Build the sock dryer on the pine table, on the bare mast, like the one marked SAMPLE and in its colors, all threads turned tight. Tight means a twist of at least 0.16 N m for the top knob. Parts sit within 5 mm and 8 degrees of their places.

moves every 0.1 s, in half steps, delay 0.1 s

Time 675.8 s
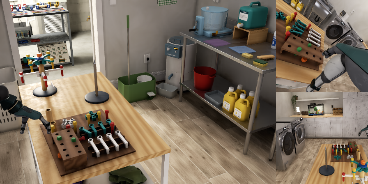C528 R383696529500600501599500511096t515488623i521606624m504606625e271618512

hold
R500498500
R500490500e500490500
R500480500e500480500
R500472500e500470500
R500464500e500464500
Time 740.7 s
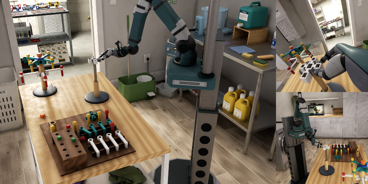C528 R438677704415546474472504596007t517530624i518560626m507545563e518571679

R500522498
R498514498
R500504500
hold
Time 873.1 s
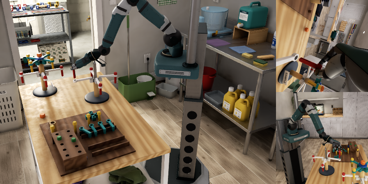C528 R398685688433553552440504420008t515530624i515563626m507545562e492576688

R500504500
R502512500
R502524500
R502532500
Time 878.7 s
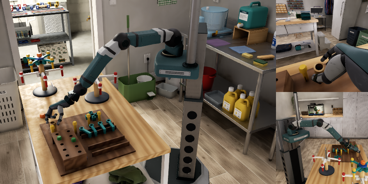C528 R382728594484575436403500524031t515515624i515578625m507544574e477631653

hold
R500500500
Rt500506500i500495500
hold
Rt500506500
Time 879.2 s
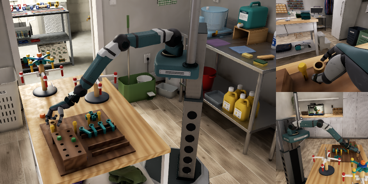C528 R383729594484575436403500524027t516518624i515576625m507544574e477632653

Rt500505500i500496500
Ri500496500
Rt500504500i500496500
Rt500504500i500496500
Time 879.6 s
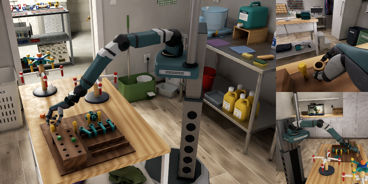C528 R383729594484575436403500524019t516523625i515571625m507544574e477632653

Rt499500500i500499500
Rt499504499i500497499
Rt500508498i501493498m500500497
Rt501512497i501489498
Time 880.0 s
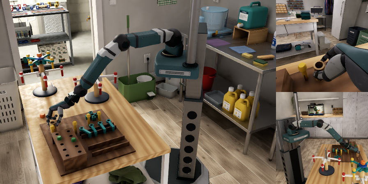C528 R383729594484575436403500524016t515525624i515569625m507544573e477632653

Ri501490498m500500497
Ri501489498m500500497
Rt501511498m500500497
Rm500500497
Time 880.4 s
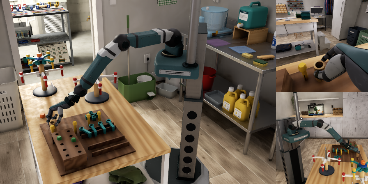C528 R383729594484575436403500524015t515526624i515569625m507544569e477632653

R500496500m500500497
R500476500
R503454504m500500497
R513440526500502500500
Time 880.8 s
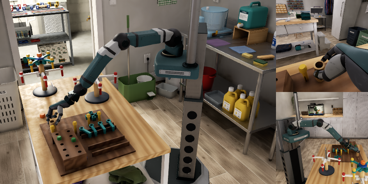C528 R383724594484575436403500524015t515526624i515569625m507544566e477628653

R523434553500506500500m500500497
R534434577500508500500
R541436596500510498500
R546438602500512498500
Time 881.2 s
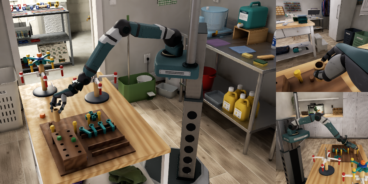C528 R389711608480575436404500529015t515526624i515569625m507544563e480607660

R547438604500512498500
R547438604502512500500
R547438605502514500500
R547440605500514498500
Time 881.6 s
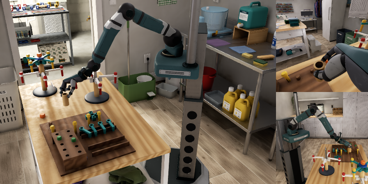C528 R399698630474575439408500538015t515526624i515569625m507544563e487588670

R547438604500516498500
R547438604500516500500
R547438605502516500500
R547438606502518498500
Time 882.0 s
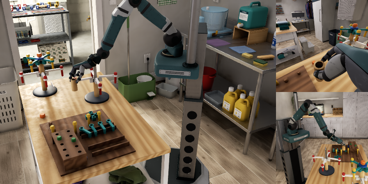C528 R408685652467575442413500549015t515526624i515569625m507544563e497573680

R545438606500518498500
R545440606500520500500
R545440606500520500500
R545440604502522498500
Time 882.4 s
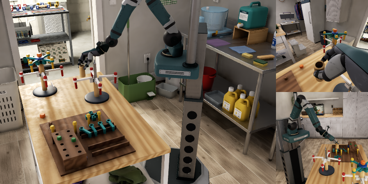C528 R418672673460574447420500560015t515526624i515569625m507544563e512562690

R547440604502522498500
R544446600500522500500
R541454596500522500500
R534472579502518498500
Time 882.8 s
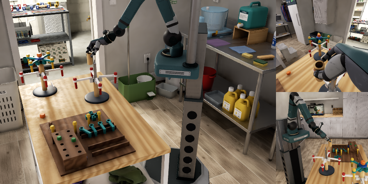C528 R427660693452574453431500572015t515526624i515569625m507544563e529555694

R525486561502514498500
R512496534
R503500516
hold
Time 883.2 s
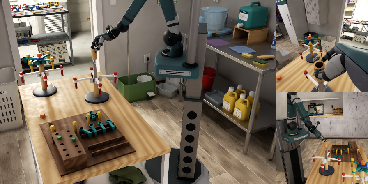C528 R430659701450575457435501576015t515526624i515569625m507544563e533554696

hold
R500514502500500502500
R500528502501500504500
R500536500
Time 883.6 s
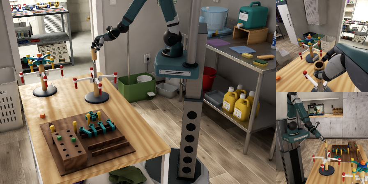C528 R430662702449575457435499576015t515526624i515569625m507544563e530554696

R498534500500500502500
R500530500t502511497m500501500
R500528500
R500530500
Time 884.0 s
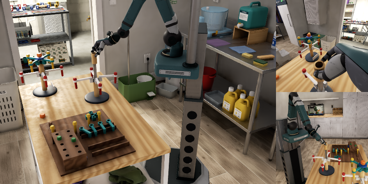C528 R430668701449574457435499576016t516526624i515569625m507545563e523557697

R500536500
R500550500
R500562500
R500570500
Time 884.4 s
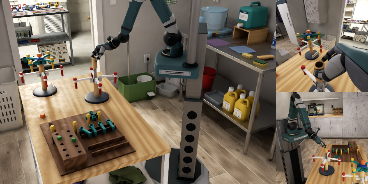C528 R430678701449574457435499576016t516526624i515569625m507545563e513561698

R500572502
R500566502
R500556502
R500534500
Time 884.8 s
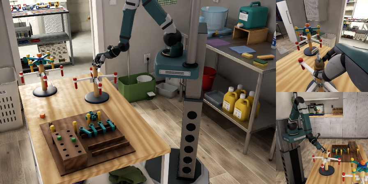C528 R430692701449574457435499576016t516526624i515569625m507545563e500570700

hold
hold
hold
Rt500508498i501492498
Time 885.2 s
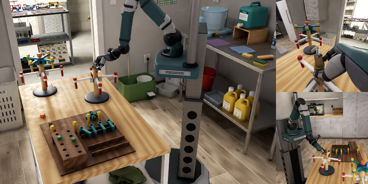C528 R430694701448574457435499576016t516526624i515569625m507545563e498571701

Rt500503500i500497500
Rt500499500i500501500
Rt500497500i500503500
Rt500495500i500505500
Rt500491500i500509500m500499505
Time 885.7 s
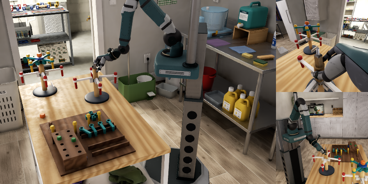C528 R430693701448574457435499576021t516522624i515572625m507545563e498571701

Ri500506500m500499506
Rm500500506
Rm500500506
Rm499499505
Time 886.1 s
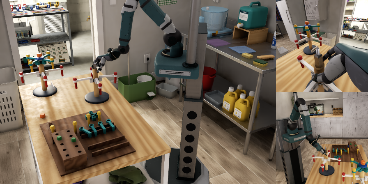C528 R430693701449574457435499576031t516515624i515578625m507544571e498571701

hold
hold
R514482510500502500500
R524456520500506500500
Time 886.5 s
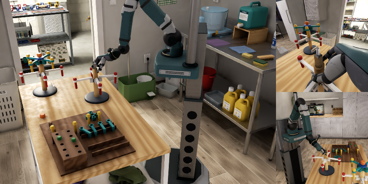C528 R430692702448574458436499577031t516515624i515578625m506543574e500570701

R523422518
R514396508
R505386485500496500500
R503400457500490500500
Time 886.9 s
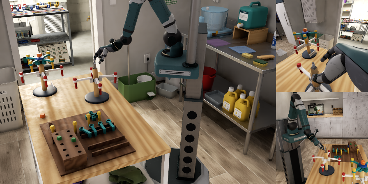C528 R434673703447574458437499577031t516515624i515578625m506543574e521558698

R500448421500480500500
R499498391500474500500
R503526376500470498500
R510532372500470500500
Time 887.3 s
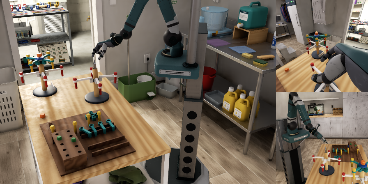C528 R434668684456575451425499566031t516515624i515578625m506543574e526556693

R518534373498470500500
R525534374498470500500
R529534377500470500500
R533530385500470500500
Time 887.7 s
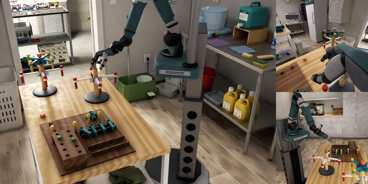C528 R439675659467575442412499548031t516515624i515578625m506543574e519558685

R528520404498476500500
R520510428498482500500
R511504459
hold
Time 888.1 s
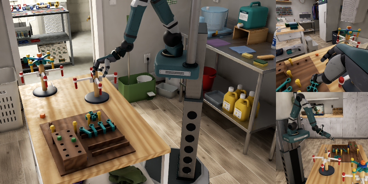C528 R444678644475575438407499537031t516515624i515578625m506543574e517560680

R501500496
hold
hold
hold
R502504500
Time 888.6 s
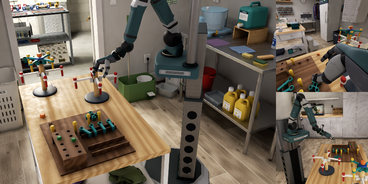C528 R444678644475574438407499537031t516515624i515578625m506543574e517560680

R500514500e500514500
R500530500e502530502
R500544500e500544500
R500552500e491548497
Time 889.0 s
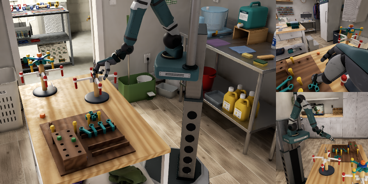C528 R444683644475574438407499536031t516515624i515578625m506543574e517566680

R500552500e491548497
R500548500e496546499
R500542500e500542500
R500542502e500542500
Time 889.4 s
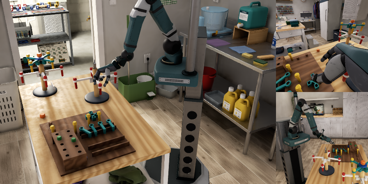C528 R444694643475574438407499536031t516515624i515578625m506543574e515576679

R500542502e502542500
R500542500e502542502
R500540500e504542501
R500532500e511538504
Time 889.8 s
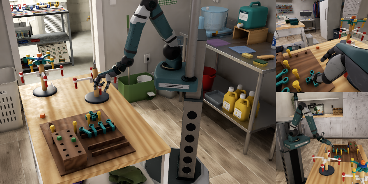C528 R444703644475574438407499536031t516515624i515578625m506543574e516584679

R500520500e513524504
hold
hold
hold
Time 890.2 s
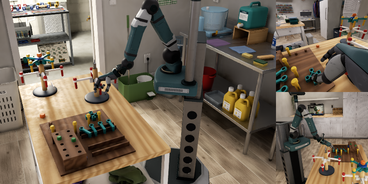C528 R444705643475574438407499536031t516515624i515578625m506543574e517588680

hold
hold
R491510497514490500500t499505500i500495500
R481524493529480501500
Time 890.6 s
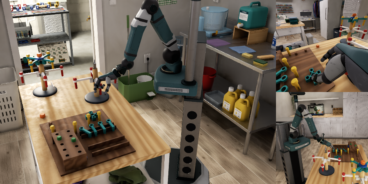C528 R443706643476576440406498534029t515516624i515577625m506543574e517588680

R468538489545466500500t500505500i500495500
R461548487555456499500t500502500
R457552485559450500500t501505499i501494499m500501499
R457554485557446500500t500501500i500497500m500501501
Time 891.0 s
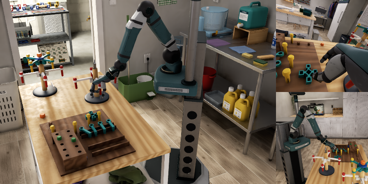C528 R436716642490594466400491503021t515521624i515572625m506543573e509593676

R459556487555446499500t500505499i500494499m500500499
R463556488548448498500t500499500i500502500m500500501
R472554489536458500500t500499500i500502500
R481546493524470500500
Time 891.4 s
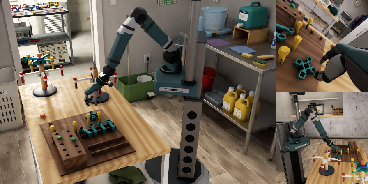C528 R429728640498600498406498465020t515522624i516571625m506543574e499601672

R491528497514484500500
R498510498
hold
hold
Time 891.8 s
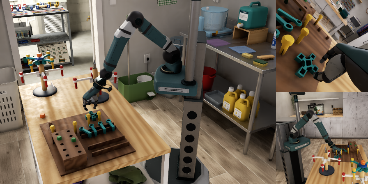C528 R428732640499600504409500458020t515522624i516571625m506544574e496604671

R500514500500500500500
R498528500
R498534500
R498528500
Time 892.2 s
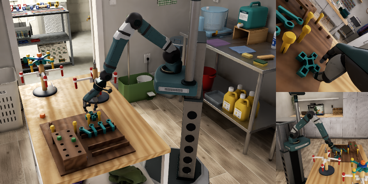C528 R427736640499600504409501458020t515522624i516571625m506544574e494607669

R500516502
hold
hold
R500500500t500504500i500496500
hold
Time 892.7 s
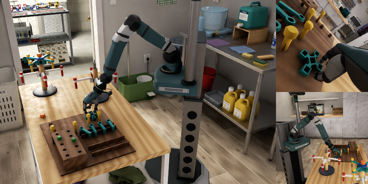C528 R427738640499600504409501458020t515522624i516571625m506544574e493608669

hold
Rt500503500i500496500
Rt500503500
Ri500496500
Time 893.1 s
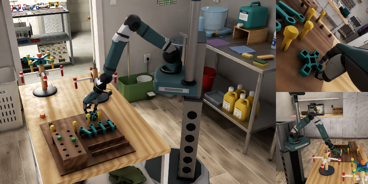C528 R427738640499600504409500458013t515527624i516566625m506544574e493608669

Rt500503500i500496500
Rt500503500i500496500
Rt500503500i500496500
Rt500501500i500498500
